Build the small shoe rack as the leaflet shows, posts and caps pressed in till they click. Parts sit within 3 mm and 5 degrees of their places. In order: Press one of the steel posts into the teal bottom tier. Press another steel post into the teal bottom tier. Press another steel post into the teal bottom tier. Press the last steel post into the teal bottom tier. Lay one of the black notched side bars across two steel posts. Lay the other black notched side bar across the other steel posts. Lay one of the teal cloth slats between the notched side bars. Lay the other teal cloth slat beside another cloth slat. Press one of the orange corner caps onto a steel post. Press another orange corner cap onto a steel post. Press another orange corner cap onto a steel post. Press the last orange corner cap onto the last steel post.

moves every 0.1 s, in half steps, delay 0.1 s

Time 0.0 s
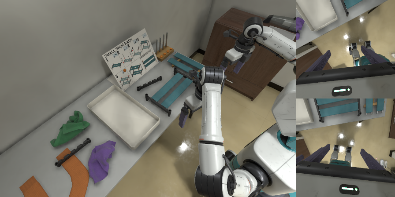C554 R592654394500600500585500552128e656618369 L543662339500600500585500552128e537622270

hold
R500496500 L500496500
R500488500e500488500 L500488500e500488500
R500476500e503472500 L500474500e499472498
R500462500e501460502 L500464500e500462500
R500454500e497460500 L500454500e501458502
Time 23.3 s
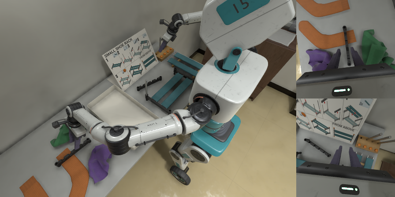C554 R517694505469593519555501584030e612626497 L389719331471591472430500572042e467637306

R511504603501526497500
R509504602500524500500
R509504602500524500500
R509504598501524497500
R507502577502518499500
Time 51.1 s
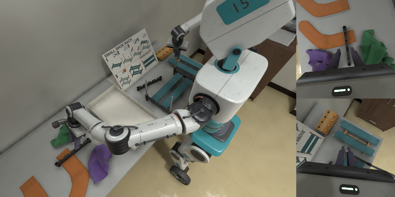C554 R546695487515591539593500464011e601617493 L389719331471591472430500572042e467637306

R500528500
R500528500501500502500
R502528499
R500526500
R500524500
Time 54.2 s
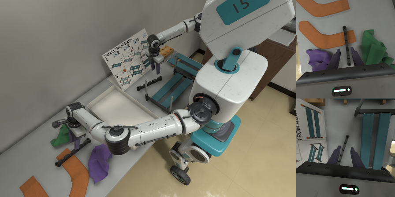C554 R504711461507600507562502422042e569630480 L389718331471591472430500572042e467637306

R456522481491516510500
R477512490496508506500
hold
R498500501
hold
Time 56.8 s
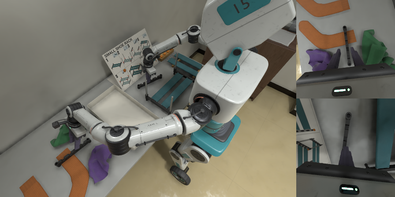C554 R492733458498600504551504414000e563644474 L389719330471591472430500572042e467637306

R499464503498500501540
R505452507497500499540
R510446515497500497540
R511446517494498496538
R510454513494498496500
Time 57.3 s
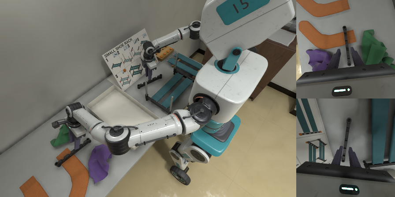C554 R493721460499600502551502414036e565639477 L389719331471591472430500572042e467637306

R507474508
R503492501
hold
hold
hold
R500522500
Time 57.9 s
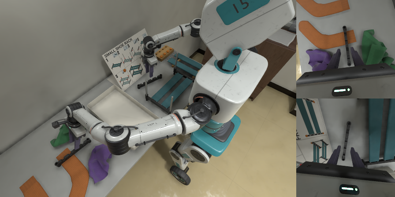C554 R494716462500600500552500414042e566636478 L389719331471591472430500572042e467637306

R499544498
R499558498
R500560500
R500552500
R500542500
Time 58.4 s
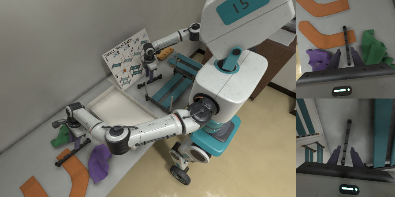C554 R494729461500600500552500414042e565643477 L389719331471591472430500572042e467637306

R500538500
R500532500501500502460
R500520500500500500460
R500510500500500500460
hold
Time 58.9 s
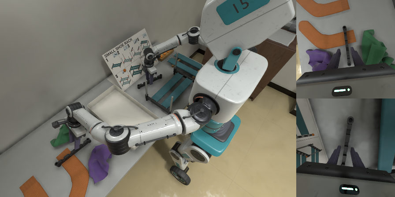C554 R494737461500600500552500414042e564648476 L389719331471591472430500572042e467637306

R500500500500500500462
hold
hold
hold
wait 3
R500474500
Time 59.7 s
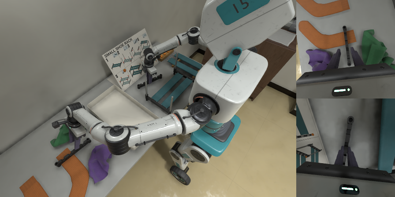C554 R494738461500600500552500414014e564648476 L389719331471591472430500572042e467637306

R502448499
R509434501500506500500e510454515
R519430499500512500500
R536432498500522500500
R551440499499530498500
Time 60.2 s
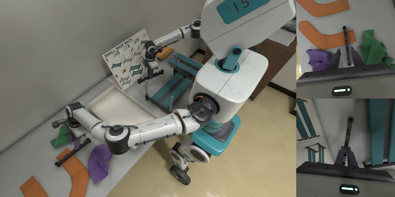C554 R497722461499600500546501411014e567639479 L389719331471591472430500572042e467637306

R558446498499534498500
R559454498499534498500
R559456498499534498500
R559456498499536498500
R559456498499536498500
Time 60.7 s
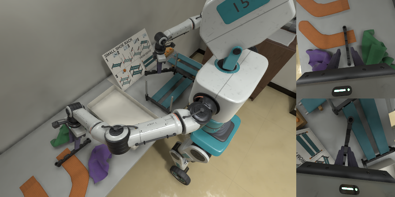C554 R513708461499600500515501401014e581629488 L389719331471591472430500572042e467637306

R558456498499536498500
R558456498499536498500
R560456499499534498500
R559456498500534500500e555468508
R558456498500536500500
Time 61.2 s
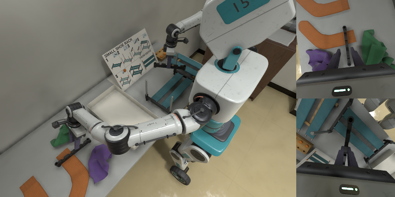C554 R529696460499600500481500402014e595621493 L389719331471591472430500572042e467637306

R558456498499536498500
R559456498499534498500
R559456498499534498500
R558456498499534498500
R557462503499532498500
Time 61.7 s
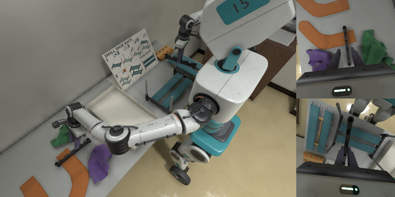C554 R546683460499600500449500414014e611614494 L389719331471591472430500572042e467637306

R555470508499528498500
R544486517499518498500
R531502522
R515506516
hold
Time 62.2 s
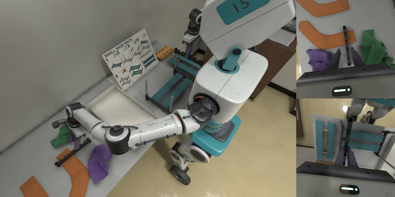C554 R558679463500600500434500425014e626615494 L389719331471591472430500572042e467637306

hold
hold
hold
R509506511
R518510523499500503500
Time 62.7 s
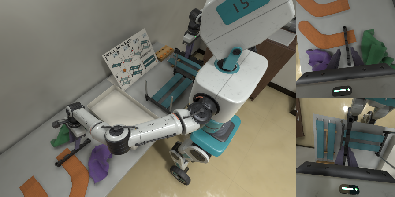C554 R558679464500600500435500424014e626615494 L389719331471591472430500572042e467637306

R523512525
R520512524
R510516515500500500500e519508499
R504520505e508504499
R501518502
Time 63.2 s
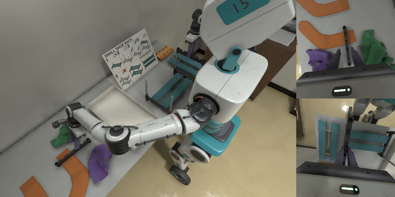C554 R562683469499600499435499424014e634620495 L389719331471591472430500572042e467637306

R500516500
R500510500
R500504500
hold
hold
L493520499
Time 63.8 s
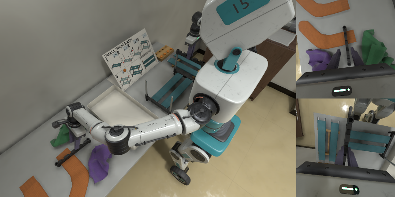C554 R563686469499600499435499424014e634621495 L389719331471591472430500572042e467637306

L488540496
L485552495
L483554494500502500500
L484548492
L486540493
